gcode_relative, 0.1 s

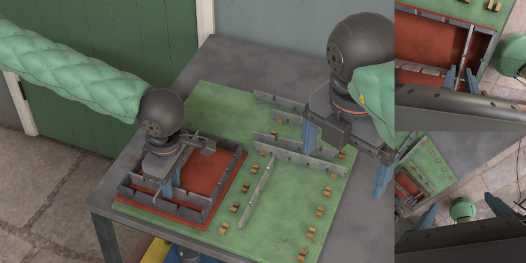R 730 -122 1069, 0 0 -100, 0 -100 0, 110. L 675 220 791, 1 0 -100, -94 -35 -1, 22. Camera 212 -398 1708, 47 53 -70, 71 -70 -5

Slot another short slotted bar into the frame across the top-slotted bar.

T2 G91 G1 X0.8 Y-0.8 Z9.6 A0.0 B0.0 C-0.5 S21.6
